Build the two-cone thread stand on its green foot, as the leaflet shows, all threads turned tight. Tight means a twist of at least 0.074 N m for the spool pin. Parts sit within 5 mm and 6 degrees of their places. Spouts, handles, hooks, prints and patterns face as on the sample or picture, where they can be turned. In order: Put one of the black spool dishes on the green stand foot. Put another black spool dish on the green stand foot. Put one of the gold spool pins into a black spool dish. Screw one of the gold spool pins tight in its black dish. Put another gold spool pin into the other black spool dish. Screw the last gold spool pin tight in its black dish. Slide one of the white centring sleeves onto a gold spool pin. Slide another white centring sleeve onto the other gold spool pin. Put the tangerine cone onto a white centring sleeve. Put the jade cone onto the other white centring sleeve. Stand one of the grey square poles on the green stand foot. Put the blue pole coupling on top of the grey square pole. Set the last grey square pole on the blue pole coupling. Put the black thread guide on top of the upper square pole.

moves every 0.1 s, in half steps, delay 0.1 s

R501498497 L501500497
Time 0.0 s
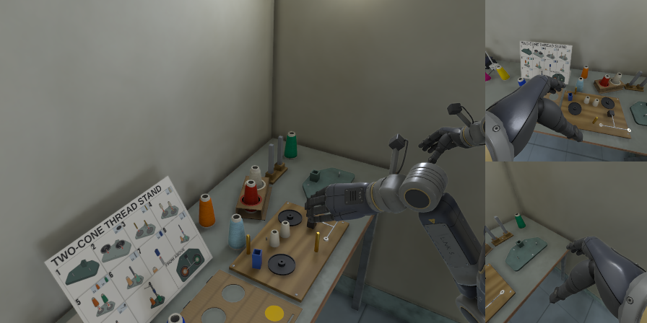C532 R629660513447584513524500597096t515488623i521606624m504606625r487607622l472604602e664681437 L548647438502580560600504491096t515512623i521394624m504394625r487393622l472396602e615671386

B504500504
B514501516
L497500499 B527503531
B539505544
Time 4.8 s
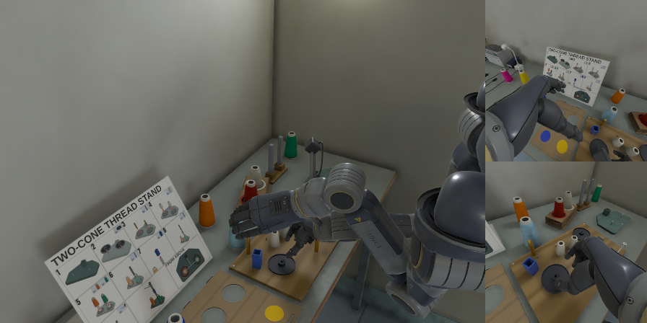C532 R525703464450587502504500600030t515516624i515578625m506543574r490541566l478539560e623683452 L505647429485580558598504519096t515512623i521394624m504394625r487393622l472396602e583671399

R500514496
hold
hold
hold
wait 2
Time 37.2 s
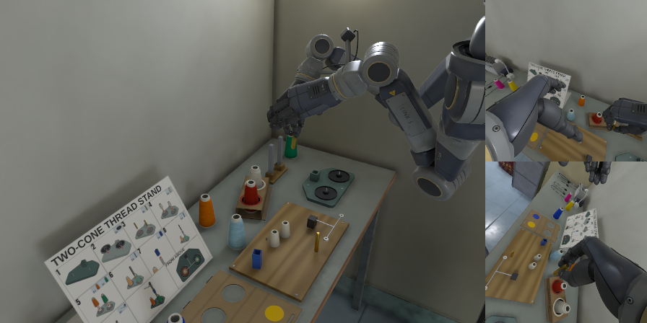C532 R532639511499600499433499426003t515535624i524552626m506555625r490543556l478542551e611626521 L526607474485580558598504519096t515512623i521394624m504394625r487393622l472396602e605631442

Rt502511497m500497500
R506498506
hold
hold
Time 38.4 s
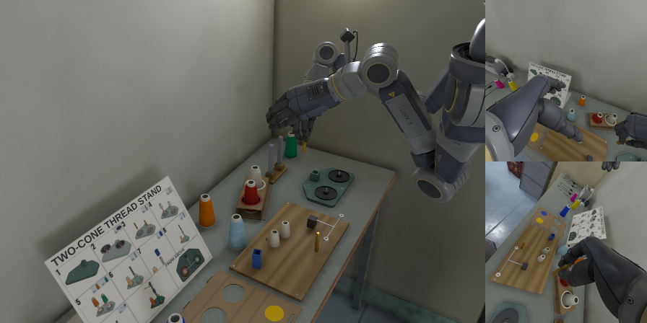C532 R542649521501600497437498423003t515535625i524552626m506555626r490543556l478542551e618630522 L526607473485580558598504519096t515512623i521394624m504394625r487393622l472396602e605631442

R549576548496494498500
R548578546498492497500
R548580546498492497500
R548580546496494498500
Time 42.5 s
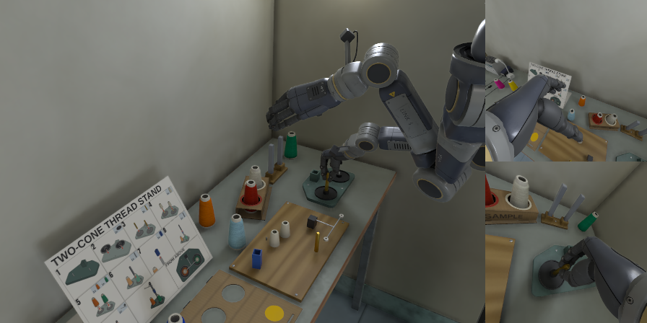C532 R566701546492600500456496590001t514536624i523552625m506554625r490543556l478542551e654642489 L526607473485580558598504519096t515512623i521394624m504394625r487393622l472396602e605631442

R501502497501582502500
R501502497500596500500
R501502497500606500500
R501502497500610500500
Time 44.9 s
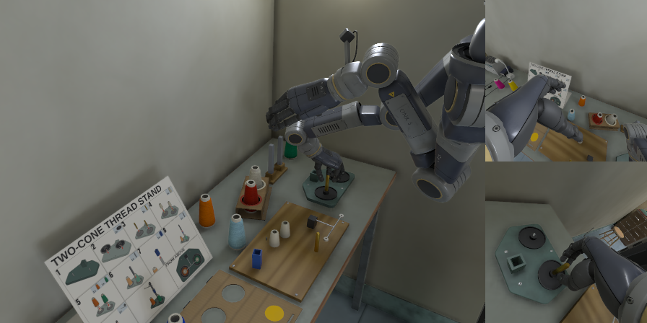C532 R566701546504600508600496504026t514526624i524568625m506567625r490542559l478541554e602623512 L526607473485580558598504519096t515512623i521394624m504394625r487393622l472396602e605631442

R502498499500498500500t501500500r500500504l500500503
R503498501499480505500i500498500r500500502l500500502
R504498502497456511500r500500502
R507500500492432514500l501500501e590560488
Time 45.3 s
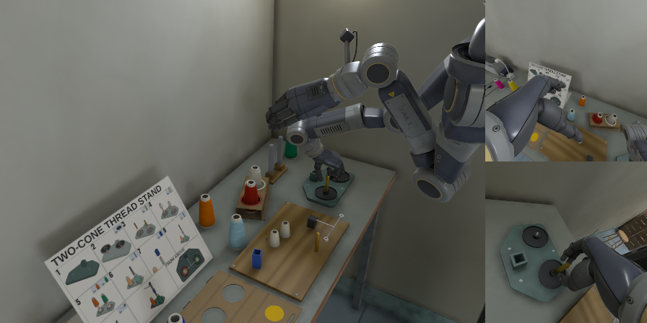C532 R566701546501600507599498515026t515526624i524568625m506567625r490541564l478540558e605625511 L526607473485580558598504519096t515512623i521394624m504394625r487393622l472396602e605631442

R505500501488414519500r500500501l501500501
R505500501483402519500
R502498503479396516500l500499501
R498498504476392511500
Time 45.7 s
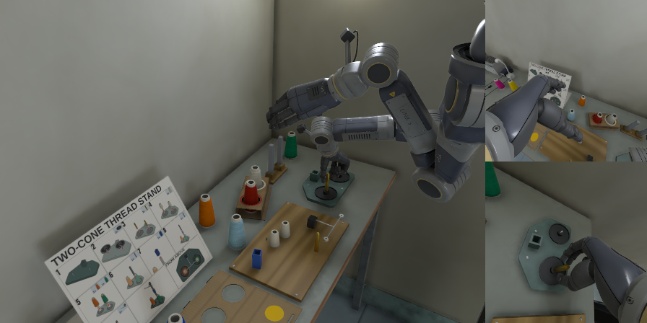C532 R567702546487599492568515571026t515526624i524567625m506567625r490541565l479540559e626638508 L526607473485580558598504519096t515512623i521394624m504394625r487393622l472396602e605631442

R496500505476390507500
R495500503476390502500
R494500501477390497500
R496498500485390495500
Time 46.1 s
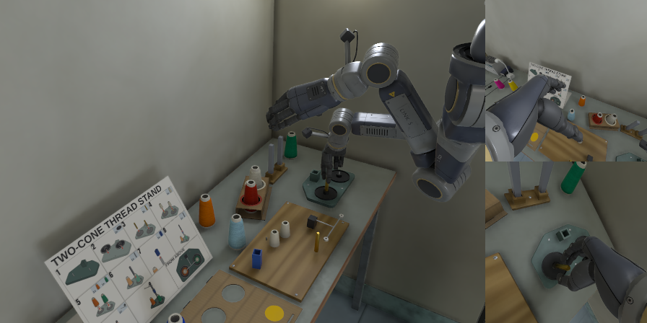C532 R566702546501594467495533594026t515526624i524567625m506567625r490541566l478539559e639641504 L526607473485580558598504519096t515512623i521394624m504394625r487393622l472396602e605631442

R496498498494388497500
R496500493499388498500
R498498492501386502500
R498498492501386502500
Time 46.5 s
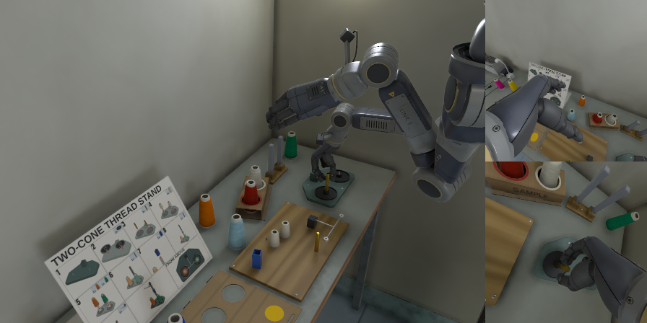C532 R566702546530592476429538559026t515526624i524567625m506567625r490541566l478539559e639641507 L526607473485580558598504519096t515512623i521394624m504394625r487393622l472396602e605631442

R500498493500388500500e496490533
R502500492500388500500
R503498494501386502500
R502498492501386502500
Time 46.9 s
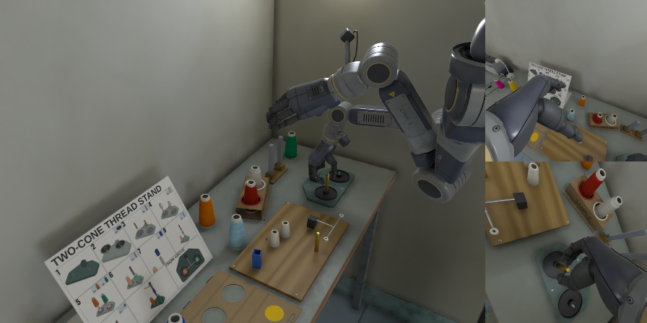C532 R566702546537593506409538485026t515526624i524567625m506567625r490541566l478539559e638639513 L526607473485580558598504519096t515512623i521394624m504394625r487393622l472396602e605631442

R505498493500388500500
R506500494500388500500
R506500494500386500500
R507498496500386500500
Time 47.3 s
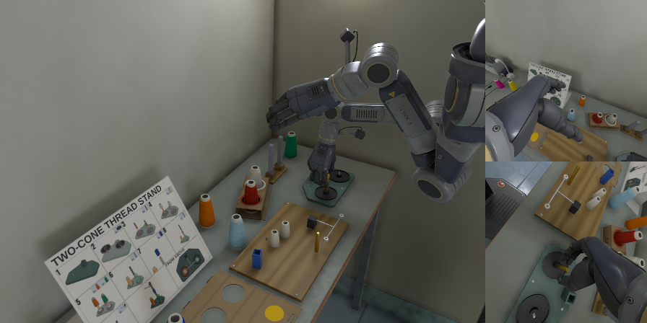C532 R566702546520593532451538422026t515526624i524567625m506567625r490541566l478539559e635636520 L526607473485580558598504519096t515512623i521394624m504394625r487393622l472396602e605631442

R508498498500388500500
R508498498500388500500
R509498499500388500500
R506498503500392500500e494486526
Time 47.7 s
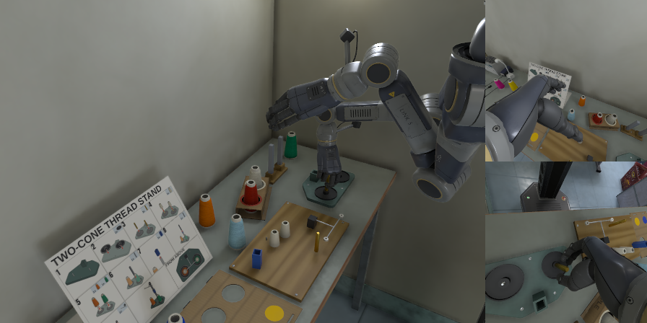C532 R566702546489593536527538411026t515526624i524567625m506567625r490541566l478539559e632633525 L526607473485580558598504519096t515512623i521394624m504394625r487393622l472396602e605631442

R505500501500402500500
R504498502500418500500
R503498501500440500500
R502498499500462500500
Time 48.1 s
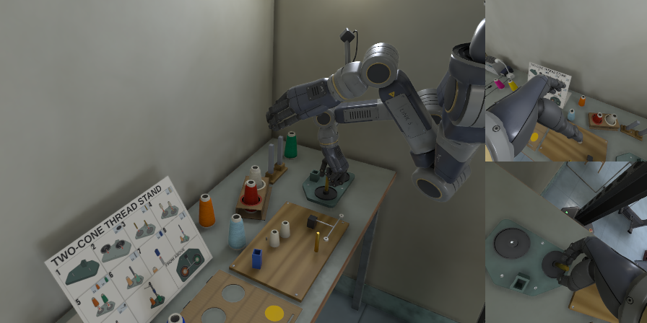C532 R567701546468592521577538448026t515526624i524567625m506567625r490541566l478539559e632631529 L526607473485580558598504519096t515512623i521394624m504394625r487393622l472396602e605631442

R502498499500484500500
R502498499500496500500
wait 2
Rt500505500i500496500m501496500
hold
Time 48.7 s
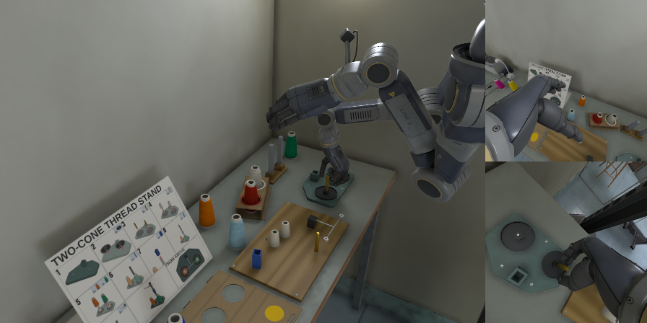C532 R567701546466593517582538458026t515526624i524567625m506567625r490541566l478539559e632631530 L526607473485580558598504519096t515512623i521394624m504394625r487393622l472396602e605631442

Rt500505500i500495500m500496500
Rt500504500i500495500m500496500
Rt500504500i500495500m500496500
Rt500504500i500495500m500496500
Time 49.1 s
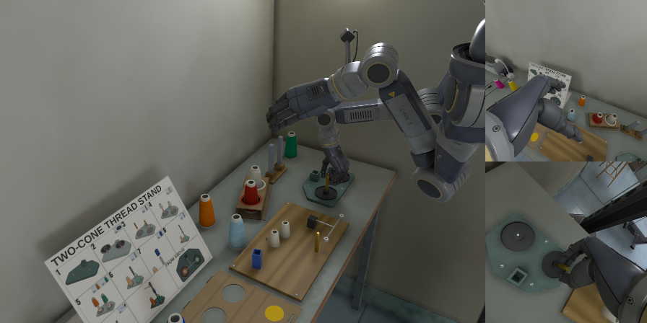C532 R567701546466593517582538458015t515532624i524561625m506562625r490541566l478539559e632631530 L526607473485580558598504519096t515512623i521394624m504394625r487393622l472396602e605631442

Rt500504500i500495500m500496500
Rt499500500i499500500m500496500
Ri500501499m500495500
Rm500495500
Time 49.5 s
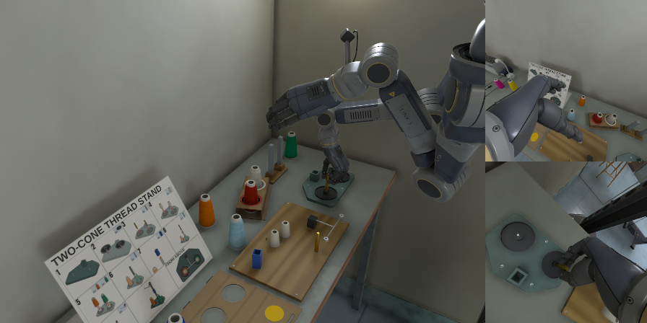C532 R567701546466593517582538457009t515534625i524558626m506557625r490541566l478539559e632631530 L526607473485580558598504519096t515512623i521394624m504394625r487393622l472396602e605631442

R500500500t501509498i499494499m500498499
Rt501514496i499492498m499496497r500500497l501500497
R500498500500512500500t501512496
R501498497500538500500t501513496i499492498m500495497r500500497
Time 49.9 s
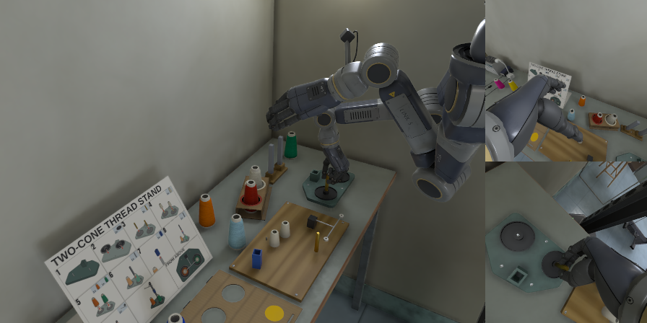C532 R567702546466593517582538457006t515536624i524558626m506556625r490541565l479539559e632631530 L526607473485580558598504519096t515512623i521394624m504394625r487393622l472396602e605631442

R500498496500568500500t502514495i498492497m500495497r500500497l501501497
R497498495500592500500t503515495i498491497m500494497
R497500495500604500500t503517494i497490496m499493497r500500497l500501498
R497500495501610502500t503519493i497489496m499492496r500501497l500500498
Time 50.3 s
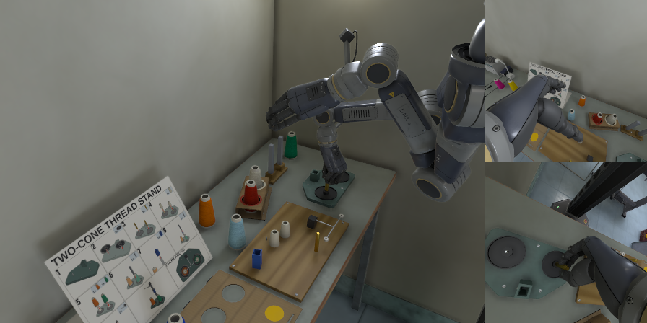C532 R566702546478593530555537425004t514537624i524557625m506555624r490541561l479540555e631631528 L526607473485580558598504519096t515512623i521394624m504394625r487393622l472396602e605631442

R495498496501610502500l500500498
R495498496500610500500t504520492i498488495m500495497r500501498l500501498
R494498497500610500500r500501498
R495498499500610500500
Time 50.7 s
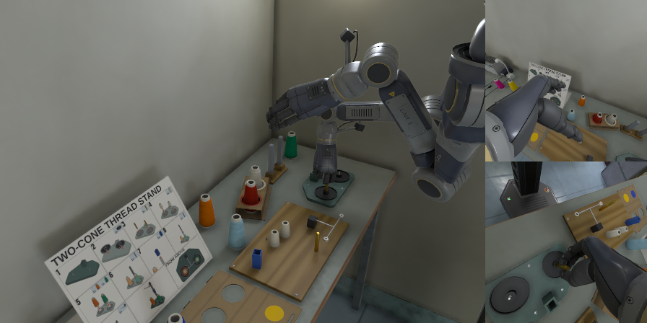C532 R566702546507593537482537409003t513537624i524557625m505553624r490541558l479540552e633634523 L526607473485580558598504519096t515512623i521394624m504394625r487393622l472396602e605631442

R497498499503610501500
R497498499503610501500m500496499r499501499l500501499
R496498500502608499500e517510474
R498498501500608500500
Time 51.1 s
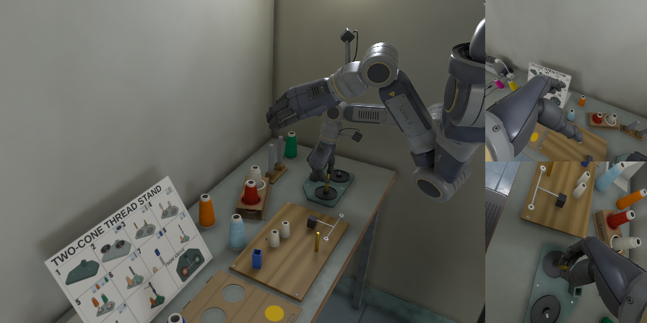C532 R566702547532593519421538452002t513538624i525556625m506553623r490542556l478541551e636638516 L526607473485580558598504519096t515512623i521394624m504394625r487393622l472396602e605631442

R498498501501610502500
R499498503502610499500t506520492i496488495
R501498502502610499500
R501498502502610499500
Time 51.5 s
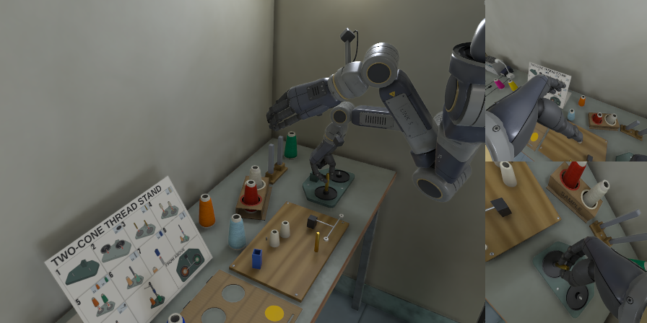C532 R566702547536593489411538525002t513537624i524556625m506553624r490543556l478542551e639640510 L526607473485580558598504519096t515512623i521394624m504394625r487393622l472396602e605631442

R503498501502610499500
R503498501501608497500i498487495m500498499
R503500501501608497500
R504500500502610499500
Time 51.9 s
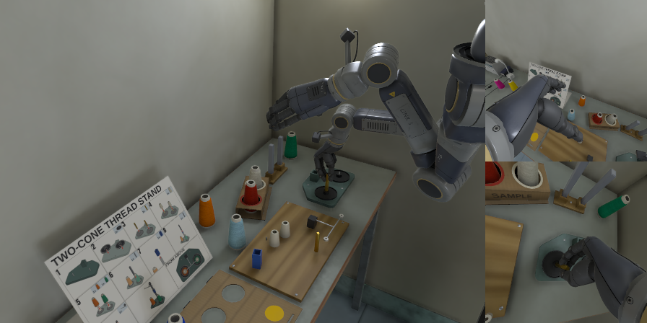C532 R567702547517593466458538583002t514537624i523557625m505552624r490543556l478542551e639641506 L526607473485580558598504519096t515512623i521394624m504394625r487393622l472396602e605631442

R506498499500610500500
R505498497499610498500
R505500497499610498500
R505500497499610498500
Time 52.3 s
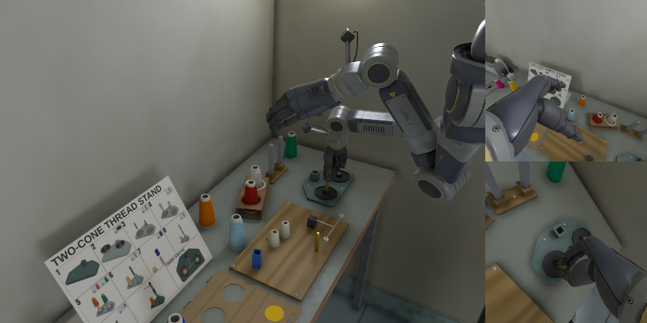C532 R567702546486592464533538586002t513538624i524556625m505553624r490543556l478542551e636640505 L526607473485580558598504519096t515512623i521394624m504394625r487393622l472396602e605631442

R504498495499610498500e469490513
R503498494499610498500t507520492i497487494
R503500494500606500500
R501500495500598500500
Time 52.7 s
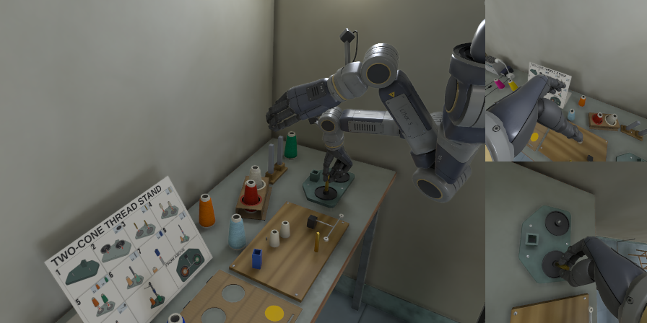C532 R567702546465593486586538534002t513538624i524556625m505553624r490543556l478542551e630639507 L526607473485580558598504519096t515512623i521394624m504394625r487393622l472396602e605631442

R501498495499582498500
R502498496497558499500
R503500498498536501500
R503498498500516500500i496486494m501499499
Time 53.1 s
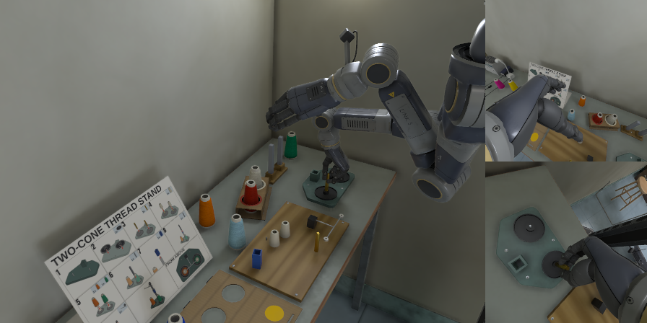C532 R566702546464593508590537479002t514537624i525556625m505553624r490543556l478542551e625637507 L526607473485580558598504519096t515512623i521394624m504394625r487393622l472396602e605631442

hold
hold
Rt505516494i497488495m500499500
Rt502506498i499495498
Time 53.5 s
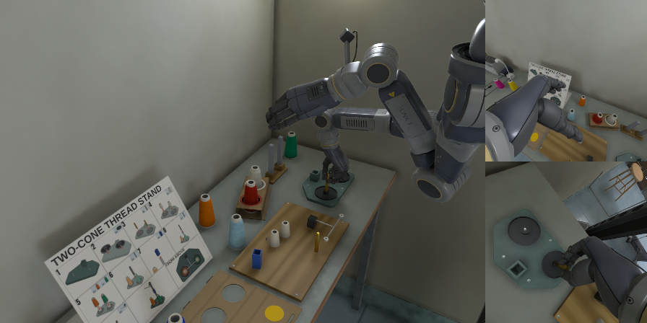C532 R566702546464593511588537472002t514537624i524556625m506553624r490543556l478542551e624637507 L526607473485580558598504519096t515512623i521394624m504394625r487393622l472396602e605631442

Rt500499500i500501500m500501500
Rt500498500i500502500m500502500
Rt500498500i500503500m500504500
Rt500497500i500504500m500505500
Rt501491500i500510500m500514501r500499502l500499501
Rt501493500i499508500m500515502r500498506l501498505
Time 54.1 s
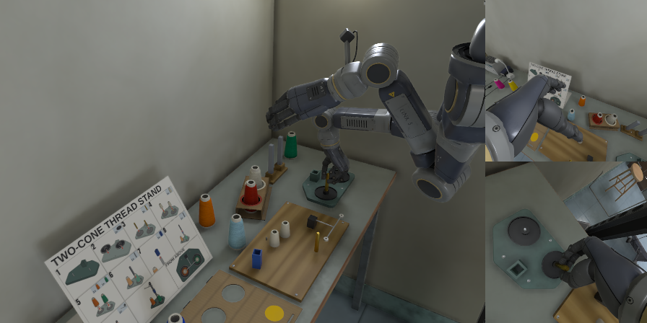C532 R567702546464593511588537472009t513533624i525560625m506555623r490543556l478542551e624637507 L526607473485580558598504519096t515512623i521394624m504394625r487393622l472396602e605631442

Rm500509501r500499504l500498504
Rm500502501r500499503l501499506
R499498498500496500500r500500502
R500498500501476502500l501499504
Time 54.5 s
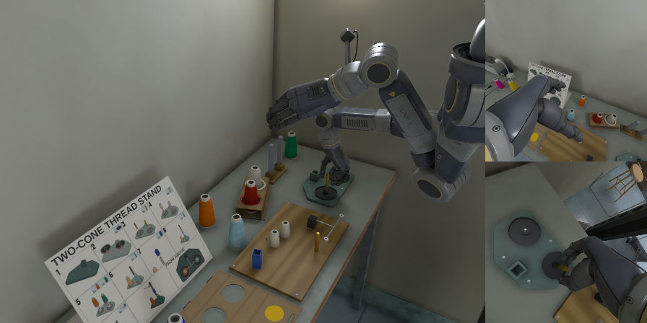C532 R567702546464593511589537472026t514527624i524568625m506569625r490541561l478540556e624637507 L526607473485580558598504519096t515512623i521394624m504394625r487393622l472396602e605631442

R501498502501448502500m500499500r500500502l500500502
R502500503500420500500r500500502l500500501
R500500504500400500500r500500502
R500498504500392500500r500500502
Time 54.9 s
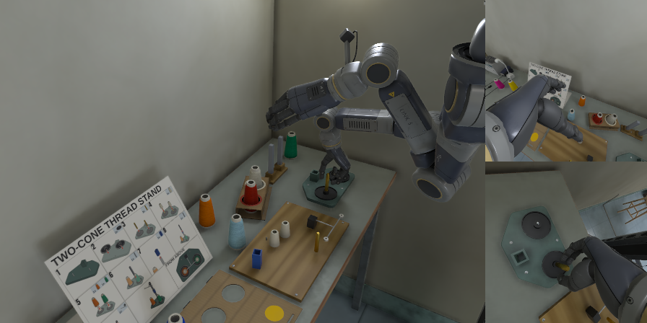C532 R567702546462593497592538506026t514526624i524568625m506567625r490541564l478539559e627638507 L526607473485580558598504519096t515512623i521394624m504394625r487393622l472396602e605631442

R499498503500390500500
R497498502500390500500
R495498503500390500500
R496498500500390500500
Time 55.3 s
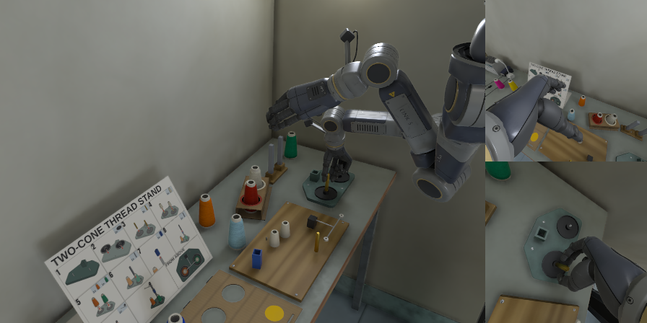C532 R567702547476592470559538571026t514526624i524568625m506567625r490541565l478539559e633640506 L526607473485580558598504519096t515512623i521394624m504394625r487393622l472396602e605631442

R495498499501390502500e525504504
R495500499501390502500
R496498498500390500500
R495498496500390500500
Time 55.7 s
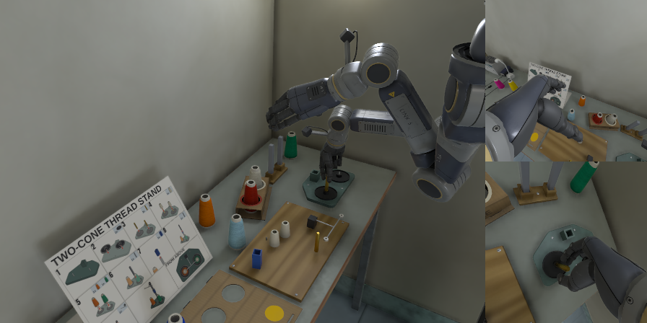C532 R566702547505592462487538592026t514526624i524568625m506567625r490541566l478539559e638641506 L526607473485580558598504519096t515512623i521394624m504394625r487393622l472396602e605631442

R496498493501390502500
R496498493501390502500
R498498492501390502500
R500500493500390500500
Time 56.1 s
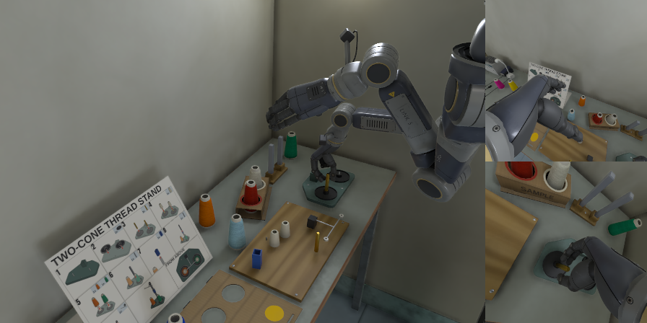C532 R566702546531593478424538552026t514526624i524568625m506567625r490541566l478539559e639640508 L526607473485580558598504519096t515512623i521394624m504394625r487393622l472396602e605631442

R502500492500390500500
R501498495501390502500
R503498494501390502500
R505498493500390500500
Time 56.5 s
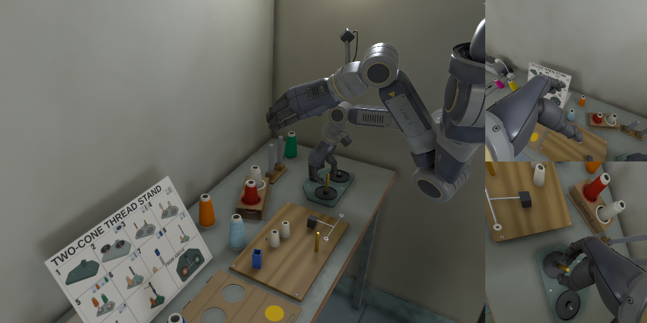C532 R566702546537593508410538479026t514526624i524568625m506567625r490541566l478539559e637639514 L526607473485580558598504519096t515512623i521394624m504394625r487393622l472396602e605631442

R505498493500390500500e484482539
R506498494500390500500e485482538
R508500498500390500500e484482532
R508500498500390500500e484484528
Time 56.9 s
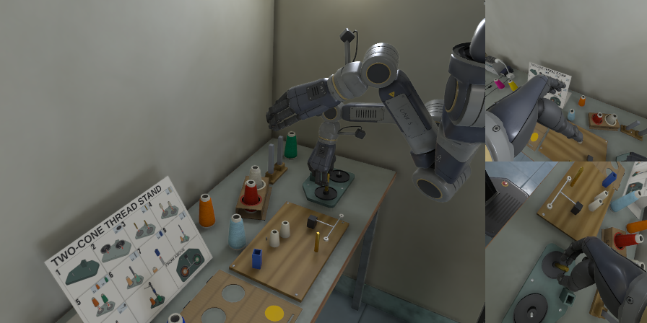C532 R566702546519593533454538420026t514526624i524568625m506567625r490541566l478539559e634635521 L526607473485580558598504519096t515512623i521394624m504394625r487393622l472396602e605631442

R508498498500390500500e484484525
R508498498500390500500e487484521
R507498500500392500500e490486519
R505498501500398500500
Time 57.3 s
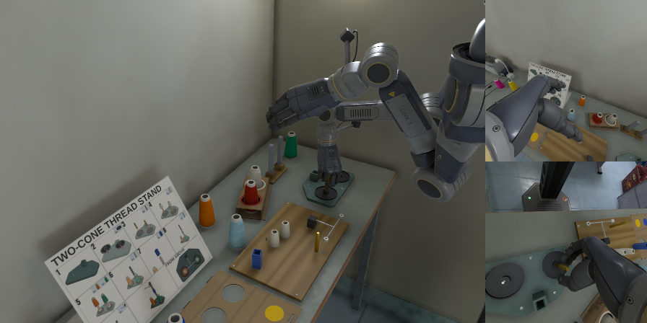C532 R567702546488593536528538412026t514526624i524568625m506567625r490541566l478539559e632632526 L526607473485580558598504519096t515512623i521394624m504394625r487393622l472396602e605631442

R504498502500410500500
R504498502500430500500
R503500501500452500500
R502498499500474500500
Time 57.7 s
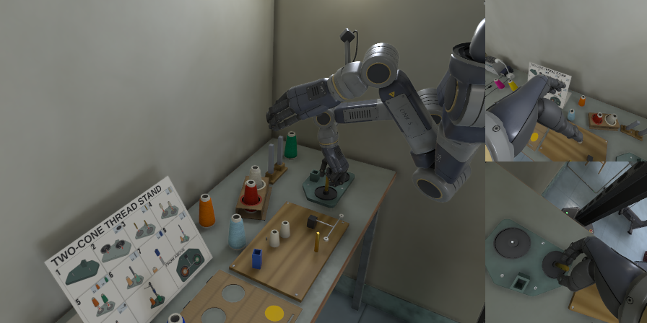C532 R567702546469593521577538449026t514526624i524568625m506567625r490541566l478539559e632631529 L526607473485580558598504519096t515512623i521394624m504394625r487393622l472396602e605631442

hold
hold
hold
Rt501504500i500497500m500495500
hold
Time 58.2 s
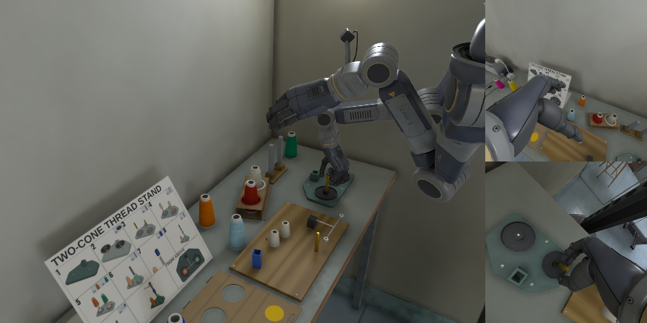C532 R567702546466593517582538458026t514526624i524568625m506567625r490541566l478539559e632630530 L526607473485580558598504519096t515512623i521394624m504394625r487393622l472396602e605631442

Rt500504500i500497500m500495500
Rt500503500i500497500m500495500
Rt500503500i500497500m500495500
Rt500503500i500497500m500495500
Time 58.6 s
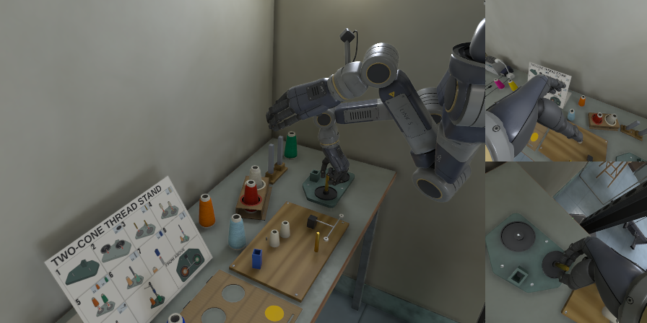C532 R567702546466593517582538458017t515531624i524564625m506561625r490541566l478539559e632630530 L526607473485580558598504519096t515512623i521394624m504394625r487393622l472396602e605631442

Rt500503500i500497500m500495500
Rt500503500i500497500m500497500
Rt500504500i500497500m500500499
Rt500499500i500497500
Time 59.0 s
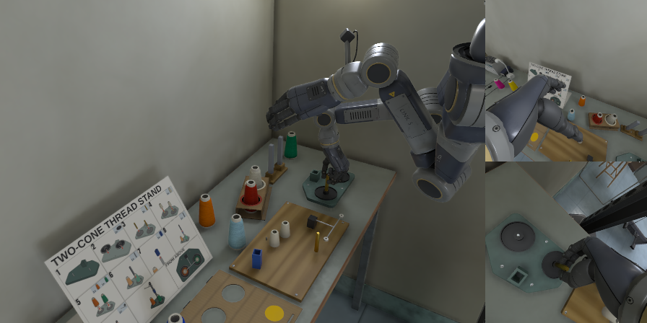C532 R567702546466593517582538458009t515534624i524560625m506557626r490541566l478539559e632630530 L526607473485580558598504519096t515512623i521394624m504394625r487393622l472396602e605631442

Ri500496500
Rt500504499i500499500m500497499
Rt501513496i499496498m500494498r500500498l501500498
Rt501514496m500493498r500500497
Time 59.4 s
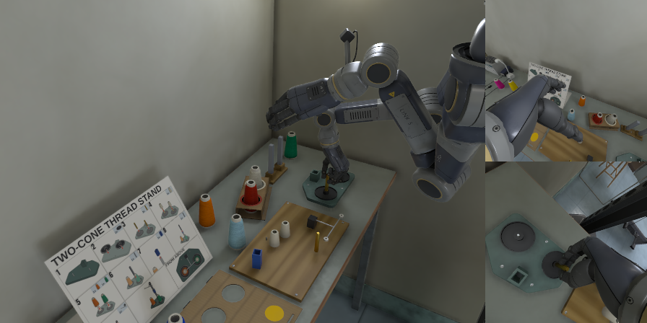C532 R567702546466593517582538457009t515534624i524558625m506557625r490541566l478539559e632630530 L526607473485580558598504519096t515512623i521394624m504394625r487393622l472396602e605631442

R501500497500512500500t501513496i499495498m500493497l501500497
R501500497500538500500t501514496i499494498m500493497r500500497
R500500496500568500500r500500497l501500498
R499500494500592500500t501515494m499492496l500500498
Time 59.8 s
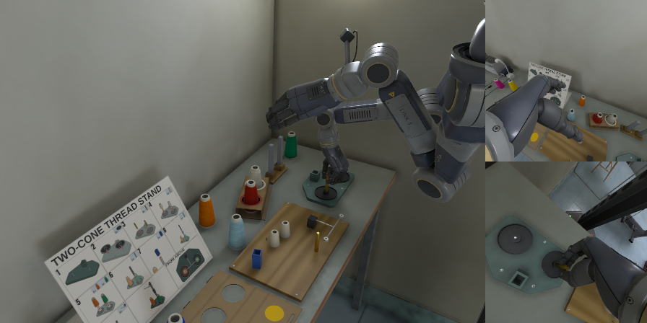C532 R566702546469593521576537447005t516536624i524558625m506556625r490541562l479539557e631631529 L526607473485580558598504519096t515512623i521394624m504394625r487393622l472396602e605631442

R497500495500604500500t501517493i498492497m499491495r500500497l500500498
R497500495500610500500t501519493i498491497m499491495l500500498
R495498496501612502500m500492496r500501497l500501498
R495498496501610502500l500501498
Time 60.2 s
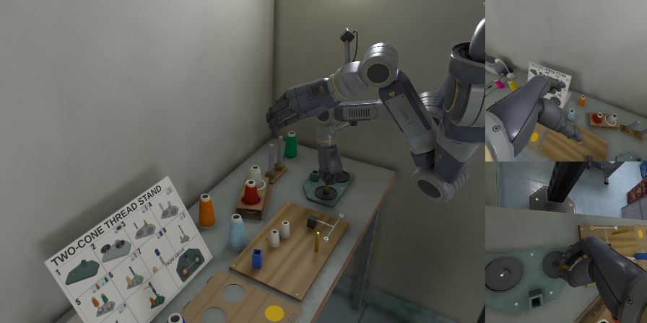C532 R566702546492593536521537409004t515537624i524558625m506554624r490540559l479539554e631633526 L526607473485580558598504519096t515512623i521394624m504394625r487393622l472396602e605631442

R495500496500610500500
R496500498500610500500
R497500499502610499500r500501499l500501499e520514475
R497500499502610499500
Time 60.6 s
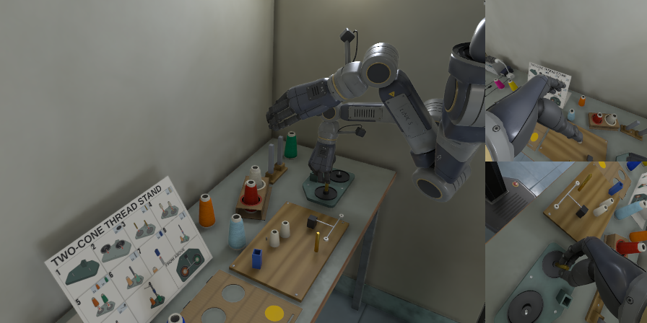C532 R566702547521593531447537424004t515537624i524557625m506554624r490541557l478540552e634636520 L526607473485580558598504519096t515512623i521394624m504394625r487393622l472396602e605631442

R498500501502610499500
R498500501501610502500
R499500503501610502500
R501500502502610499500
